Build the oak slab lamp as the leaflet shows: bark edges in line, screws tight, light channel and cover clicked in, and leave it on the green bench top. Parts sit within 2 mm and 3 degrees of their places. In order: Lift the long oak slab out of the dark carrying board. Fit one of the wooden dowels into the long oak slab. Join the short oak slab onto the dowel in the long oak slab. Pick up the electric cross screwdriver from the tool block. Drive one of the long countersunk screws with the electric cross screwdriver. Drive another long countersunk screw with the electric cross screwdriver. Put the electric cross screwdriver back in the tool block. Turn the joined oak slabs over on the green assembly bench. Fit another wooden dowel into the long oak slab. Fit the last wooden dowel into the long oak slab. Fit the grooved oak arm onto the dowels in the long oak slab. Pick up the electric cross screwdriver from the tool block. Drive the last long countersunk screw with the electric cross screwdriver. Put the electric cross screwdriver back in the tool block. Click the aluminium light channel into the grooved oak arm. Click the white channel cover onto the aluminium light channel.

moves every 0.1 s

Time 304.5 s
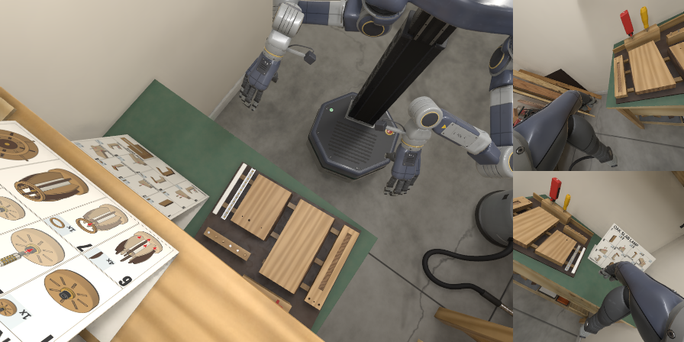C577 R507739371500600498438499421096t515488623i521606624m504606625r487607622l472604602e526742449 L604752310499600500507500600096t515512623i521394624m504394625r487393622l472396602e676728314

R502499501 L502499501
R501496501 L502497501
R501489500e499491499 L501490501e500491500
R502483500e500483499 L501483500e500483500
R502482501e501482500 L501482500e500481500
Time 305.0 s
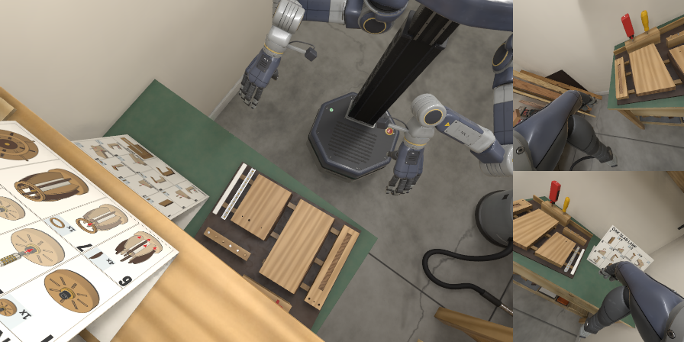C577 R507734371501600498438499421096t515488623i521606624m504606625r487607622l472604602e525738449 L604747310499600500507500600096t515512623i521394624m504394625r487393622l472396602e676724314

R502487501e501488500 L502488501e500487500
L502494501
hold
hold
R501498501
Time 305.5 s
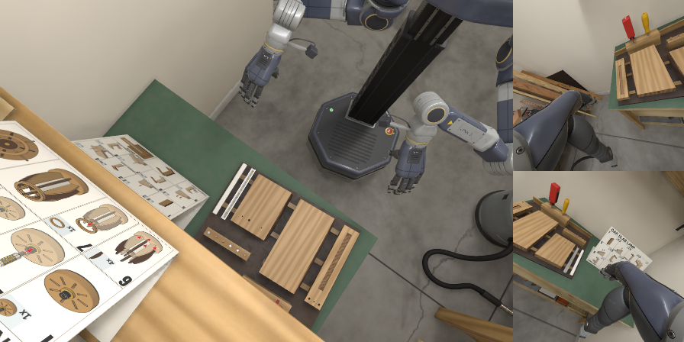C577 R507732370501600498438499421096t515488623i521606624m504606625r487607622l472604602e526735449 L604745310499600500507500600096t515512623i521394624m504394625r487393622l472396602e676721314

hold
R503500500t500505501i500495501m500494500r500494500l500496502 L503499500
R505503495498501502500t500512501i500488501m500488500r500488500l500491505 L506499496499502502500e510498498
R509507487497502504500i500487501m500488500r500488500l500492504 L511499489499504503500e524494495
R515512478495503507500t500513500i500488500m500488500r500488500l501494503 L519500480498506505500e539496495
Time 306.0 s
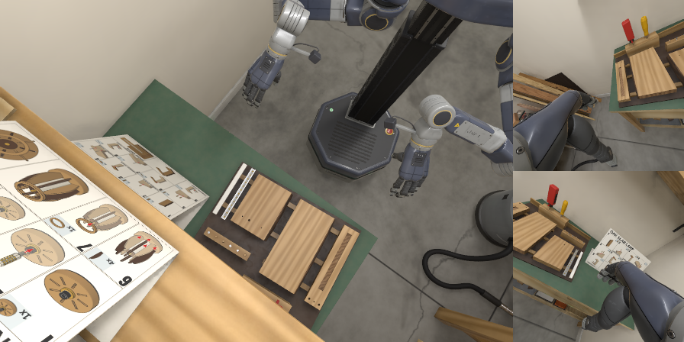C577 R509734367497600495437494423079t515499624i521593626m504595625r488595622l472596606e526737448 L607745306496600499511502599096t515512623i521394624m504394625r487393622l472396602e681720313

R520517470493503509500t500512500i500489500m500488500r500488500l501492503 L525500473498509507500e550506499
R525521463491503510500t500513500i500489500m500488500r500488500l501492503 L531500467497511509500e561515505
R529522460490503512500t500512500i500489500m500488500r500488500l500490502 L534500463495512511500e563526514
R533521460490502512500i500497500m500499500r500495500l500492500 L536501462494511511500e559534522
R536519462490500512500t500499500i500499500m500499500r500499500l500494500 L536500462493510511500e553533527
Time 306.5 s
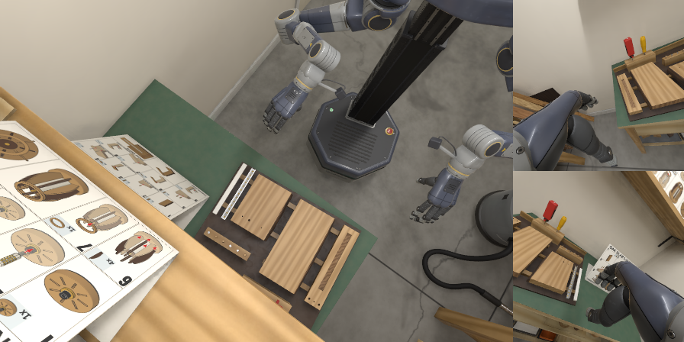C577 R523746345476595479437468429049t515516624i521579626m504581625r488579622l473583609e530748439 L623745287478597493530513595096t515512623i521394624m504394625r487393622l472396602e712730318

R539517465490498511500t500501500i500498500m500499500r500498500l500497499 L534501464491509511500e548530531
R542514468490497510500t501518497i500488498m500492499l500497500 L532501467489507511500e539528533
R545512472489495510500t500503500i500497500m500496500 L530502471487505510500e530527533
R547512475488493509500 L527503475485503508500e522526532
R548512478488492508500 L522503481484501507500e514526530
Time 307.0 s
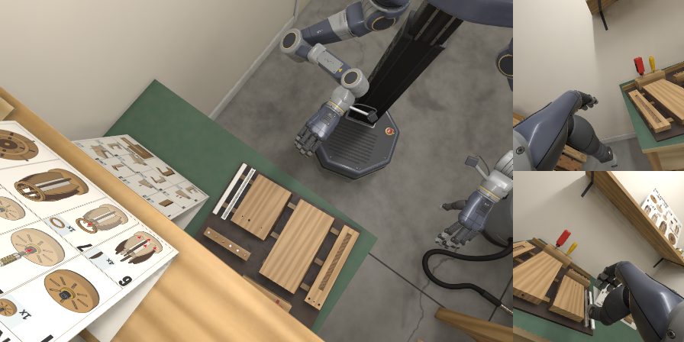C577 R547753328464583457451444433042t515519624i521576625m504576625r488577622l473579609e536758427 L639746270461588474535540585096t515512623i521394624m504394625r487393622l472396602e731744335

R549513480488491508500 L517503487484498506500e508527529
R548515483487490507500 L514504492484496504500e501528527
R546516485486490507500 L511503496484495503500
R544518486485490507500e511510498 L509502499484495502500
R542519488485490506500e508506495 L509501502483494500500
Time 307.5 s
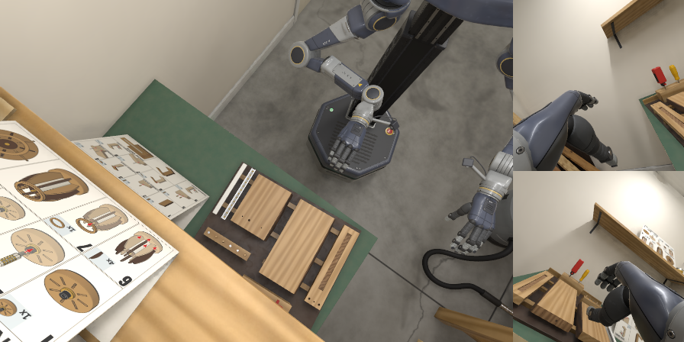C577 R573761318464564432471423443044t515517624i521576626m504577625r488577622l473579609e544766424 L646747265459574447526566571096t515512623i521394624m504394625r487393622l472396602e732760351

R537519490487491505500 L509501504484493499500
R529516492489493504500 L509500505485493499500
R520511494492495503500 L510499505487494498500
R512507497495497502500 L511497505489495498500
L509497504492496498500
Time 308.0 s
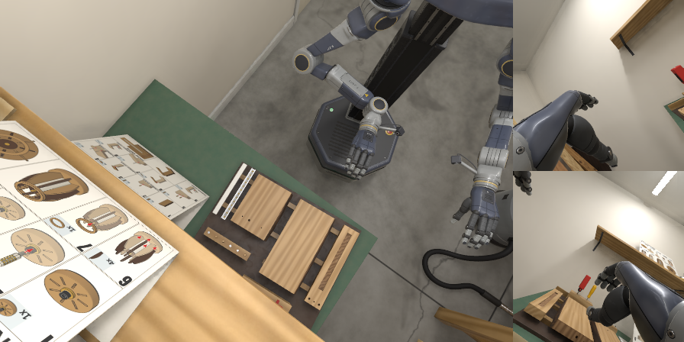C577 R585768314468550420481413454044t515517624i521576626m504577625r488577622l473579609e547769420 L651746266468559426521581555096t515512623i521394624m504394625r487393622l472396602e722774368

R501500501 L507498502496498499500
L504498501498499500500
L501499501
hold
hold
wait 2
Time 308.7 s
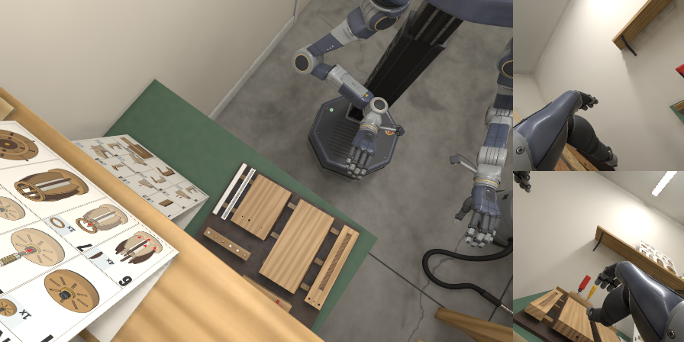C577 R585768314468550420481414453044t515517624i521576626m504577625r488577622l473579609e547769420 L652746266469557424521582553096t515512623i521394624m504394625r487393622l472396602e720776371

R500499502 L501499502
hold
R500499502
L500500502
hold
hold
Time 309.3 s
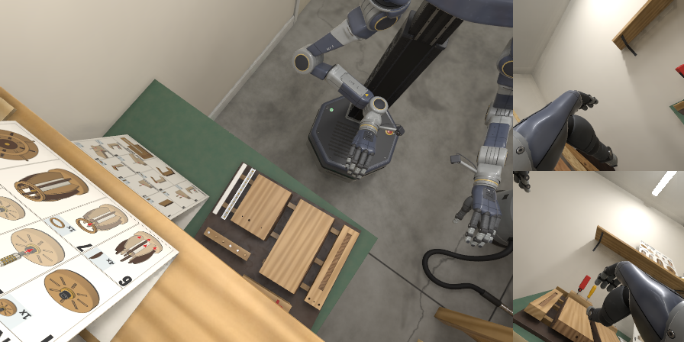C577 R585768314468550420481414453044t515517624i521576626m504577625r488577622l473579609e547769420 L653746267469557424521582553096t515512623i521394624m504394625r487393622l472396602e720776371

B505501497
B516504489
B529506479
B540508472
L498503495501500499500 B546509468
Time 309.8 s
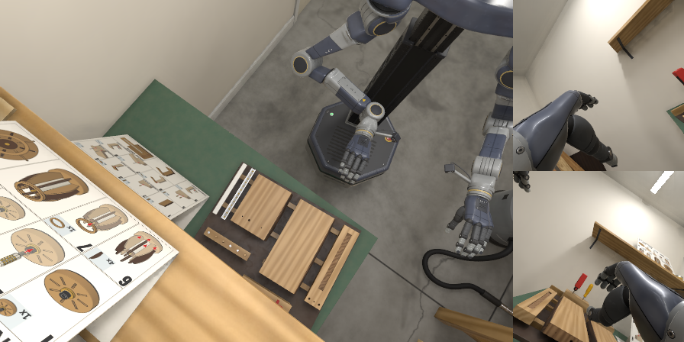C577 R577767308463550422479413455044t515517624i521576626m504577625r488577622l473579609e545769415 L642745257465557425524582552096t515512623i521394624m504394625r487393622l472396602e715776356

B546510467
L500499501 B541509471
B531506478
B518503487
hold
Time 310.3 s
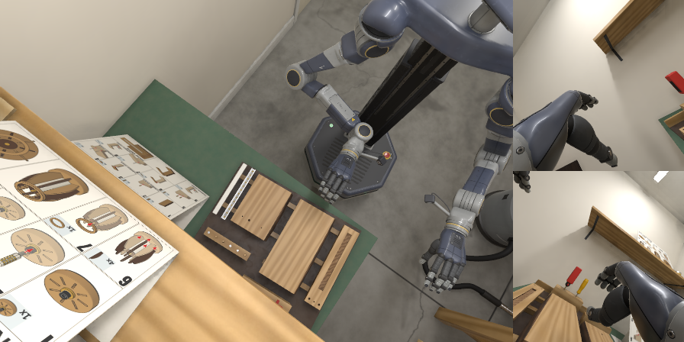C577 R562768294456551426474414456044t515517624i521576626m504577625r488577622l473579609e541769406 L622746237459558430529581550096t515512623i521394624m504394625r487393622l472396602e705775331

hold
hold
hold
hold
hold
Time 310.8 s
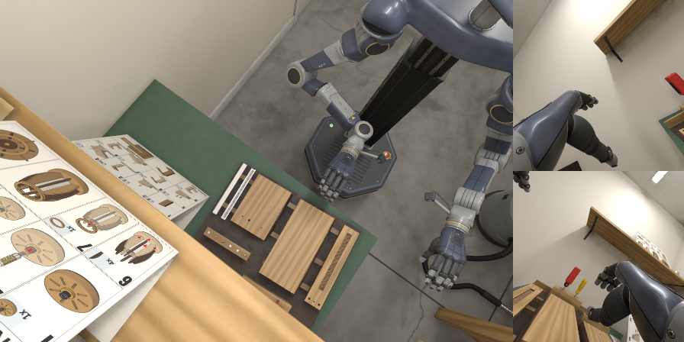C577 R562768295456550426475413457044t515517624i521576626m504577625r488577622l473579609e541769406 L622746238459558429529582550096t515512623i521394624m504394625r487393622l472396602e705775331

hold
hold
hold
hold
R500505500
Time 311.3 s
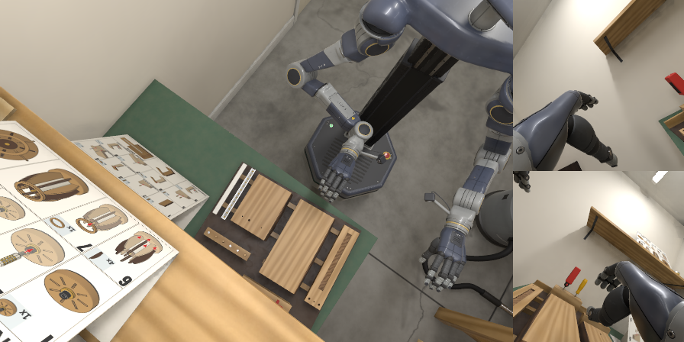C577 R563767295456550425475413457044t515517624i521576626m504577625r488577622l473579609e541769406 L622746238459558429529582550096t515512623i521394624m504394625r487393622l472396602e705775331

R500512500
R500520500499499500500
R499527499
R499535499
R499539499
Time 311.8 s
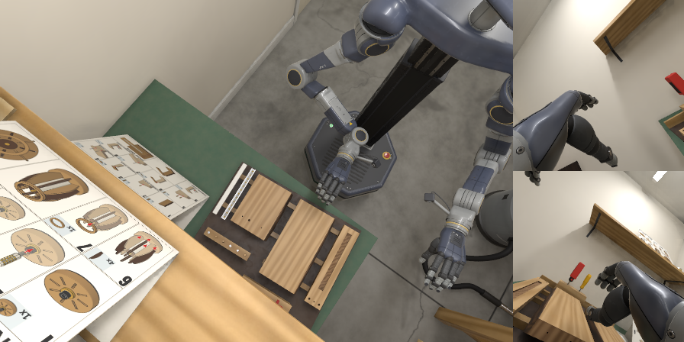C577 R562780294457549425475413457044t515517624i521576626m504577625r488577622l473579609e541769405 L622746238459558429529582550096t515512623i521394624m504394625r487393622l472396602e705775331

R499539499
R499536498501500500500
R498529498
R498521498
R498514498
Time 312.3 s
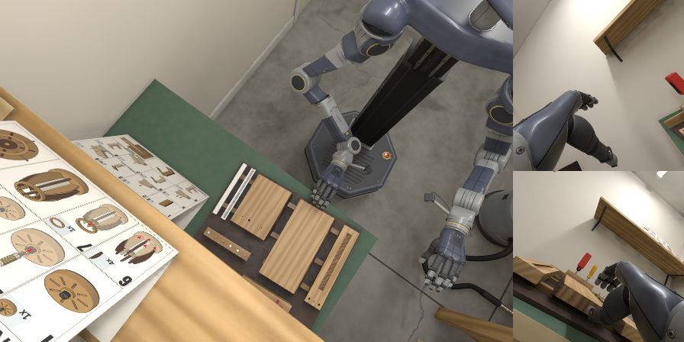C577 R561798293457550425475413457044t515517624i521576626m504577625r488577622l473579609e545771403 L622746238459558429529582550096t515512623i521394624m504394625r487393622l472396602e705775331

R499508498
R500503500
R500501501
hold
hold
